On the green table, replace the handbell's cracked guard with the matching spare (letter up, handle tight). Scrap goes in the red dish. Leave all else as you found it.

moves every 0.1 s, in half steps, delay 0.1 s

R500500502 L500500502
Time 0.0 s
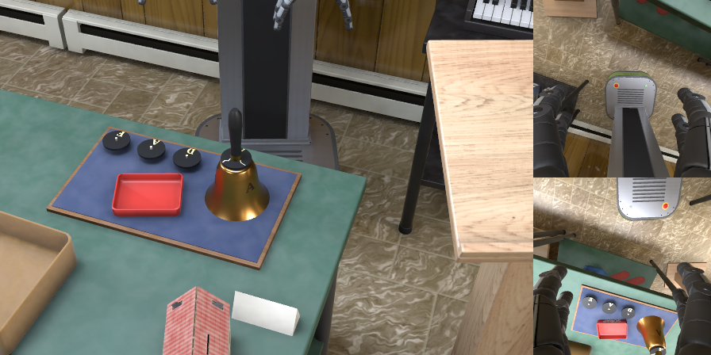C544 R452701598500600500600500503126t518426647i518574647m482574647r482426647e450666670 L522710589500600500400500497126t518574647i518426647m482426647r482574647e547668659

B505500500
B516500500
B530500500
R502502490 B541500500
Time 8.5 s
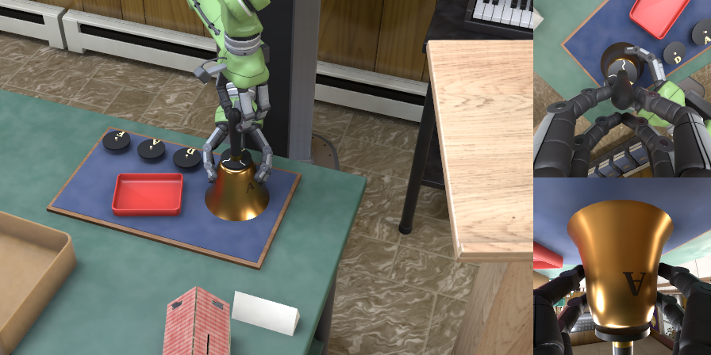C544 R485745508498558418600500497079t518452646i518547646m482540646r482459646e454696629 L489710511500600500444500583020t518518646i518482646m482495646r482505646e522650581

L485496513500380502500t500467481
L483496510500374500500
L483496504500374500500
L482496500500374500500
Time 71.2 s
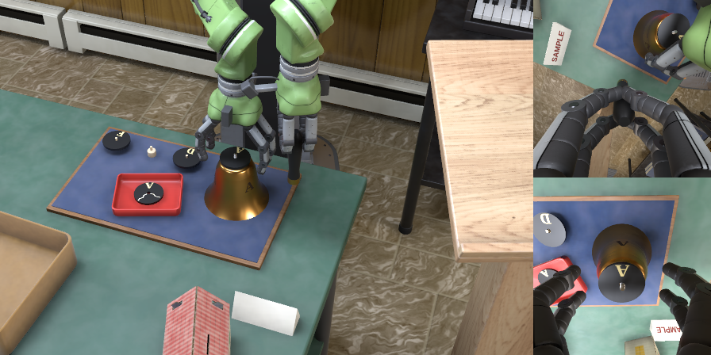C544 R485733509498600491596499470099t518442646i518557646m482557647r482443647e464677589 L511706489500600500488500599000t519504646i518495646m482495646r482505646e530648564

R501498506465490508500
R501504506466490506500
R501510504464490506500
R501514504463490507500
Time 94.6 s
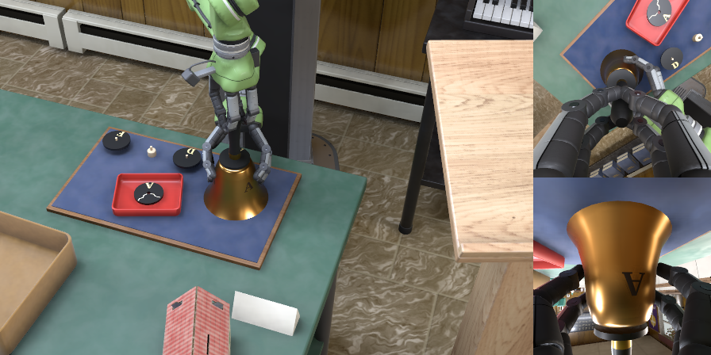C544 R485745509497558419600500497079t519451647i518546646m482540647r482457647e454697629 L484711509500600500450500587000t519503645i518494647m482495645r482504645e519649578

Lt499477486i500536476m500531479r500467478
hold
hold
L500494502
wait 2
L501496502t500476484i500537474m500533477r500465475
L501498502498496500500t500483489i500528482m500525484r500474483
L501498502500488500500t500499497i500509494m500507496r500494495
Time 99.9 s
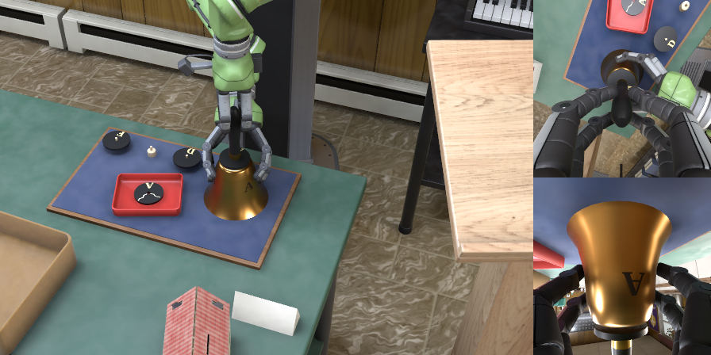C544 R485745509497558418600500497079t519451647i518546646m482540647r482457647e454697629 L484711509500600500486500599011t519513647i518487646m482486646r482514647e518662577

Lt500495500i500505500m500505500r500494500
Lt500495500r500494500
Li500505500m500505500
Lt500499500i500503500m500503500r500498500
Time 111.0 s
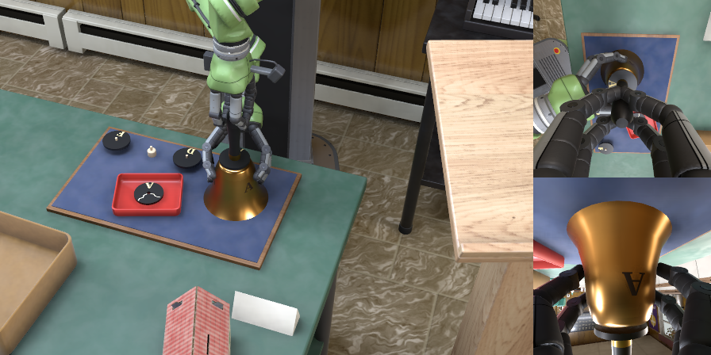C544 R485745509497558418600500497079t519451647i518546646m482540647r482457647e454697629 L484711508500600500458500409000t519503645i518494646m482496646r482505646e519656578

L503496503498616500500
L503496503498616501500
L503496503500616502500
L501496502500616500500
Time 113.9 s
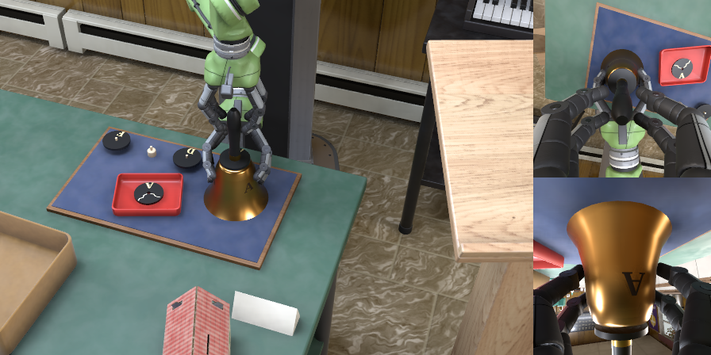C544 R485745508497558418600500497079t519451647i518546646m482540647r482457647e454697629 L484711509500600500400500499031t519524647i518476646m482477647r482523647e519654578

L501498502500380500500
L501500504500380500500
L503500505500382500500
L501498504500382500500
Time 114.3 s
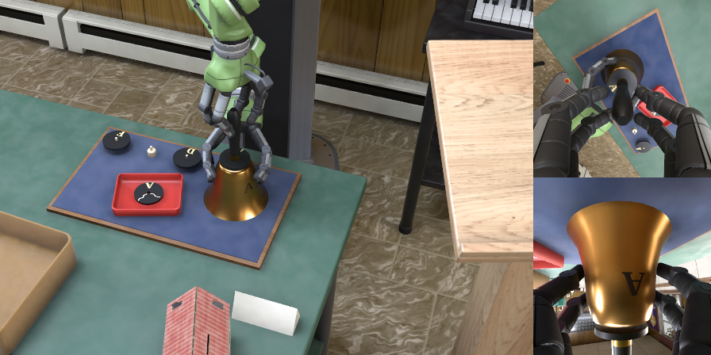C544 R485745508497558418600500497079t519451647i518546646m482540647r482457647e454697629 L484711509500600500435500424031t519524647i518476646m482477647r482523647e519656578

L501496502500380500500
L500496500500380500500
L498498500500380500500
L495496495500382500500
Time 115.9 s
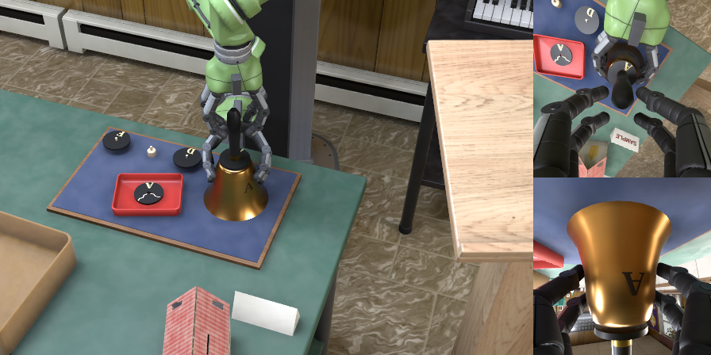C544 R485745508497558418600500497079t519451647i518546646m482540647r482457647e454697629 L485710504500600500599500516031t519524647i518476646m482477647r482523647e518656573

hold
Lt500495500m500505500r500495500
Lt500495500i500505500m500505500r500495500
Lt500499500i500499500m500505500r500495500
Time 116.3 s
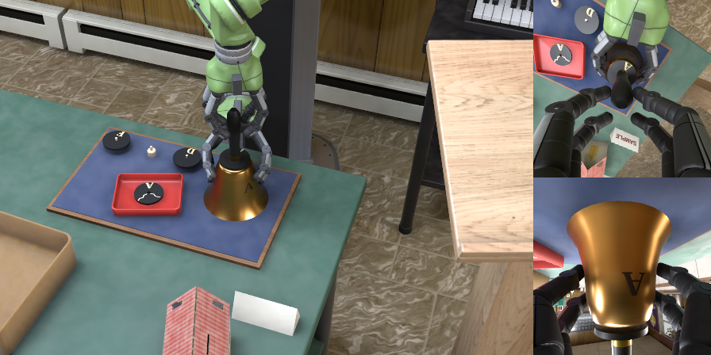C544 R485745508497558418600500497079t519451647i518546646m482540647r482457647e454697629 L485710504500600500599500516023t519519647i518480647m482481647r482519647e518656573

Li500499500m500505500r500495500
Lm500505500r500495500
Lm500505500r500495500
Li500501500m500505500r500495500
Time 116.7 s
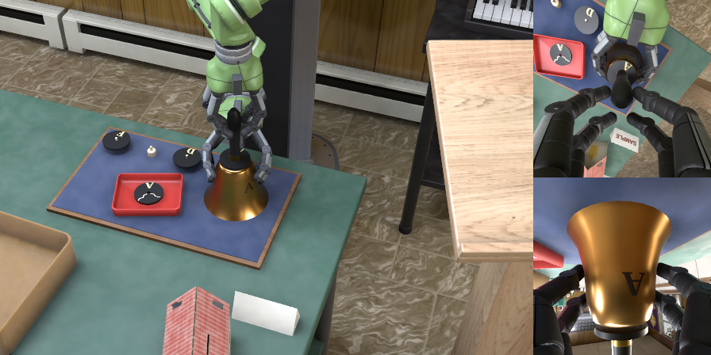C544 R485745508497558418600500497079t519451647i518546646m482540647r482457647e454697629 L485710504500600500599500516024t519519647i518479647m482487647r482513647e518656573

Lm500505500r500495500
Lm500506500r500495500
Lm500506500r500495500
Lt500492498i500510497m500509496r500491496
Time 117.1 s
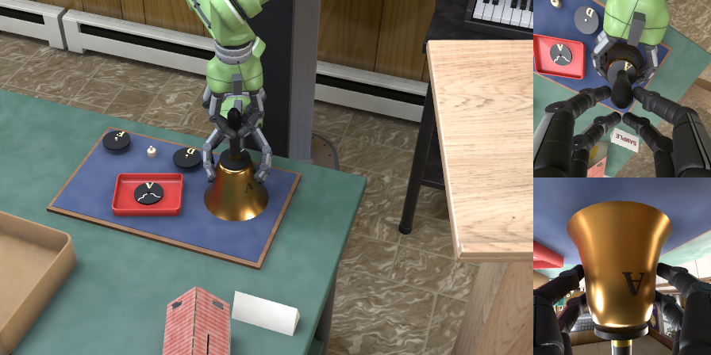C544 R485745508498558418600500497079t519451647i518546646m482540647r482457647e454697629 L485710504500600500599500516024t519519647i518479647m482493647r482508647e518656573

Lt500479491i500529487m500526484r500474484
Lt500468482i500543473m500539468r500460468
Lt500466479i500546469m500541465r500458465
Lt500466479i500546469m500541465
L499496504498504500500t500466480m500541466
L497496503498512500500
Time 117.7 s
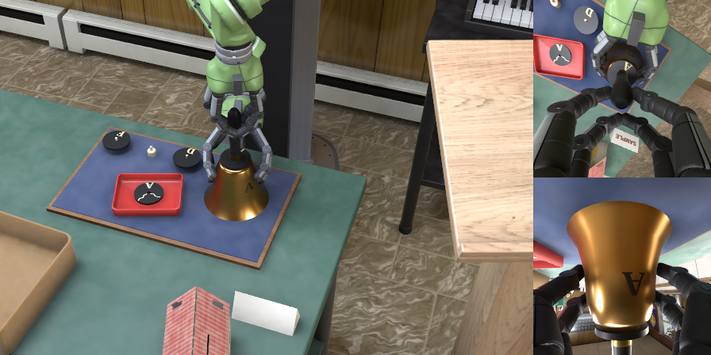C544 R485745509498558418600500497079t519451647i518546646m482540647r482457647e454697629 L485710504500600500599500515018t519516646i518482646m482496645r482505645e518656573

L496496501500524500500
L491496502500546500500
L487496503500578500500
L484496506500600500500
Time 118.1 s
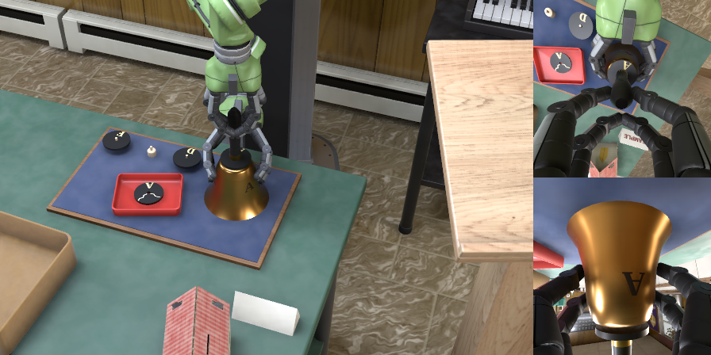C544 R485745509497558418600500497079t519451647i518546646m482540647r482457647e454697629 L485710504500600500600500497018t519516646i518482646m482496645r482505645e518655574

L484496508500608500500
L486496513500608500500
L488496516500608500500
L491496518500610500500
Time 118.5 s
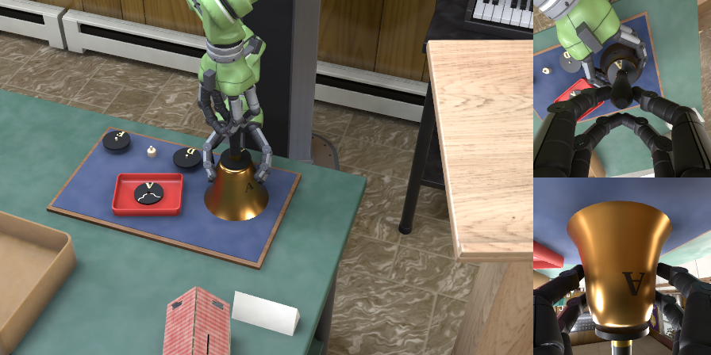C544 R485745509497558418600500497079t519451647i518546646m482540647r482457647e454697629 L482710505500600500573500431018t519516646i518482646m482496645r482505645e516654574

L495496519500610500500
L499498520500608500500
L502498519500608500500
L505498520500608500500
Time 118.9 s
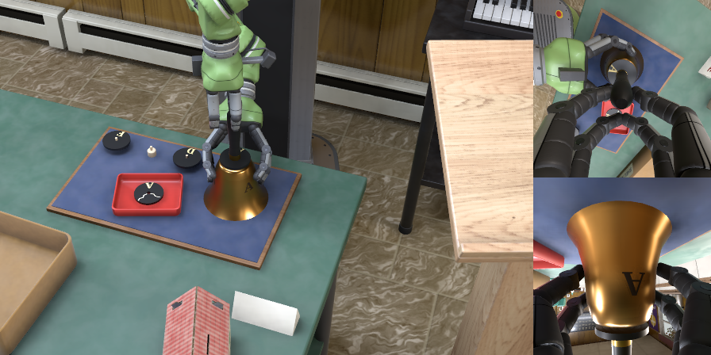C544 R485745509497558418600500497079t519451647i518546646m482540647r482457647e454697629 L480710508500600500503500400018t519516646i518482646m482496645r482505645e516656577

L510496519500608500500
L512498517500610500500
L515498514500610500500
L516498512498608500500
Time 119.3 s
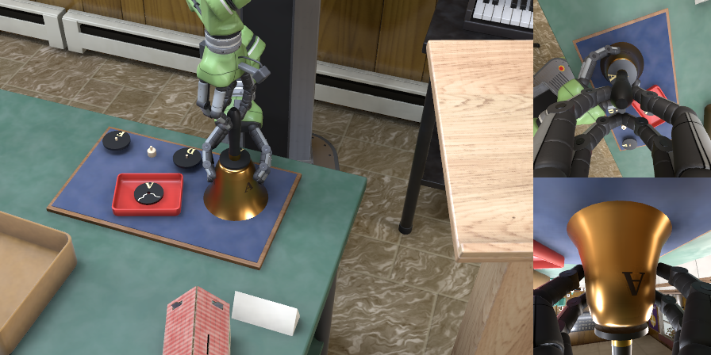C544 R485745509497558418600500497079t519451647i518546646m482540647r482457647e454697629 L481710511499600500433500426018t519516646i518482646m482496645r482505645e517657579

L518498509498608500500
L519498505500604500500
L518496502500594500500
L516496500500580500500
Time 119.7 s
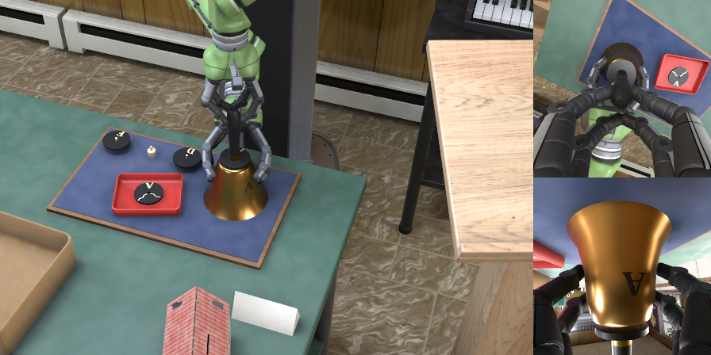C544 R485745509497558418600500497079t519451647i518546646m482540647r482457647e454697629 L484710513499600500400499493018t519516646i518482646m482496645r482505645e519656581

L515498499498568500500
L511498498498548500500
L506498499500524500500
hold
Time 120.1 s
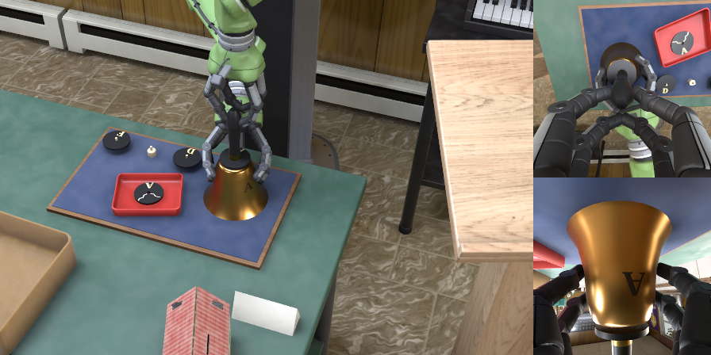C544 R485745509497558418600500496079t519451647i518546646m482540647r482457647e454697629 L486710513500600500409500540018t520516646i518482646m482496645r482505645e521655582

hold
Rt500516500i501474497m501480496r501524497 L504496501498502500500t498474486i501537479m500533476r500466476
Rt500505501i500491500m500493500r500508500 L504496501498504500500t499491496i500514495m500513494r500487494
Rt500499500i500501500m500501500r500499500 Lt500501500i500500501m500500501r500500501
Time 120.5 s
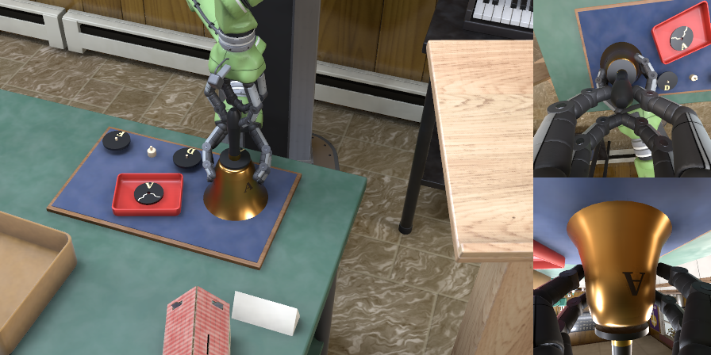C544 R485745509497558419600500496079t519451647i518546647m482540647r482457647e454697629 L486710513500600500410500544018t520516646i518482646m482496645r482505645e521655582

Rt500499500i500501500m500501500r500499500 L502498500500502500500t500501500i500499500m500499500r500501500
Rt500499500i500502500m500502500r500499500 L501498502t500501500i500498500m500499499r500501499
Rt500498500i500502500m500502500r500499500 Lt500501500i500498500m500499499r500501499
Rt500495500i500506500m500507500r500494500 Lt500504500i500494500m500494500r500507500
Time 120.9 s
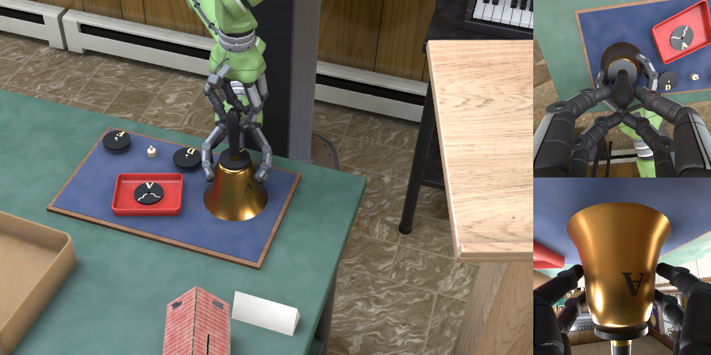C544 R485745509497558418600500497084t519448647i518548647m482542647r482454647e454697629 L486710512500600500411500545023t520520646i518480646m482493646r482507646e521654582

Rt500489499i500510500m500517499r500486499 Lt499512500i500489500m500482501r500518501
Rt500489499i500513500m500519499r500483499 Lt499517500i500484500m500476501r500524501
R501494506t500494500i500509500r500488500 L501494502t499518500i500482500m500474501r500525501
R502480525t500499500m500507500r500495500 L501474502t499510500i500488500r500517500
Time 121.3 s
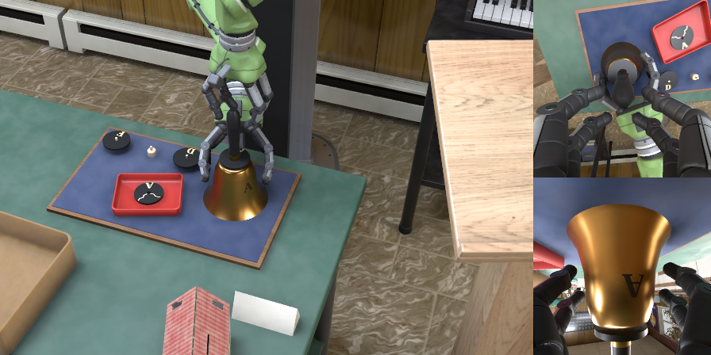C544 R485745509497558418600500497105t519437646i518559647m482558647r482440646e454697629 L486710512500600500411500545049t519533647i518469647m482476647r482525647e521655582

R503464548m500502500 L501450502t499503500i500495500
R504452569 L503436503500498500500t499498500i500501500
R503446579 L515436499t500498500
R503444579 L546456489500498500500
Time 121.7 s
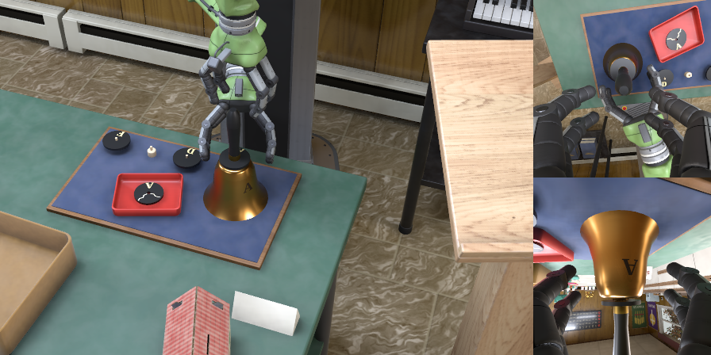C544 R485738519497558418600500497107t519438646i518561647m482562646r482438647e451697637 L487700512500600500411500545062t518539647i518461647m482463647r482538647e521651581

R502446575 L578476476
R503456563 L596492470
R505468547 L596494468500498500500
R504482526 L580496474
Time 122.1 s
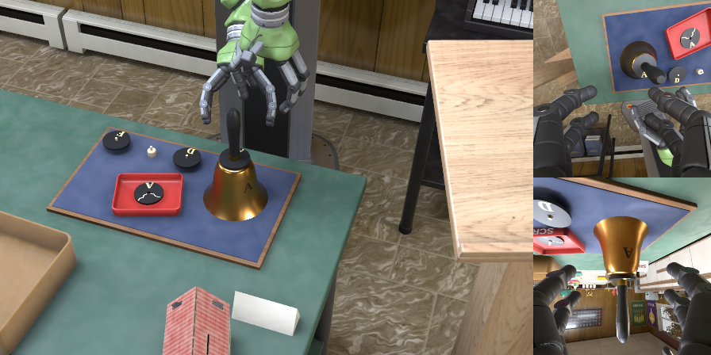C544 R485728534498558418600500497107t519438646i518561647m482562646r482438647e443695647 L502695507500600500410500544060t519538647i518462647m482462647r482538647e527647579

L558496481
L531498493
hold
hold
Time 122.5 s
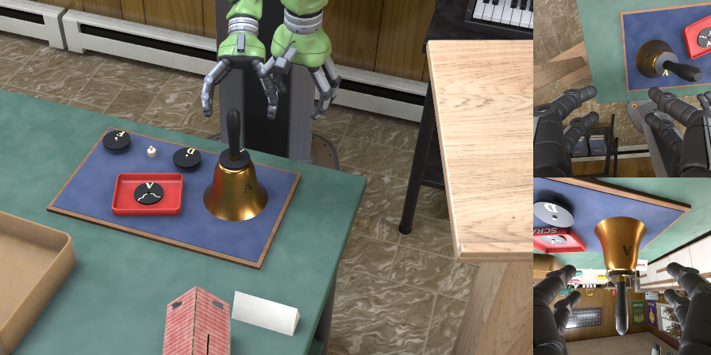C544 R486727535497558418600500497107t519438646i518561647m482562646r482438647e442694649 L513695504500600500410500543060t519538647i518462647m482462647r482538647e532646577

L500498502
hold
hold
R502500500 L501500502
L502500500
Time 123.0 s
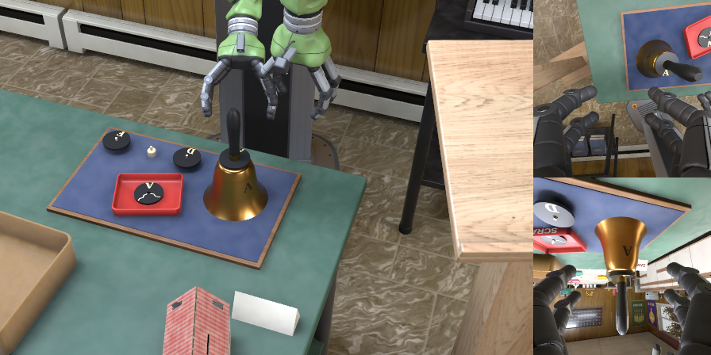C544 R486727535497558418600500497107t519438646i518561647m482562646r482438647e442694649 L512695504500600500410500543060t519538647i518462647m482462647r482538647e532646577

hold
hold
hold
hold
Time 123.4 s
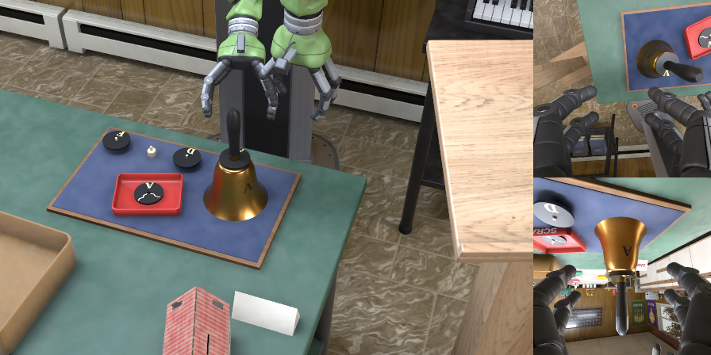C544 R486727535497558418600500497107t519438646i518561647m482562646r482438647e442694649 L513695503500600500410500543060t519538647i518462647m482462647r482538647e532646577

hold
hold
hold
hold
